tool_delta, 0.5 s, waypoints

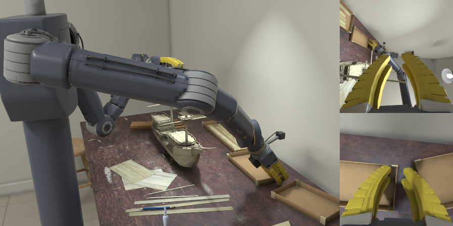R 366 643 1177, 54 81 22, 31 6 -95, 28. L 30 322 1576, 79 7 -61, 16 -98 10, 27. Camera 666, -1 31 95, 100 4 0

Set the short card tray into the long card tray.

R500500500500500500472 L500500500500500500499
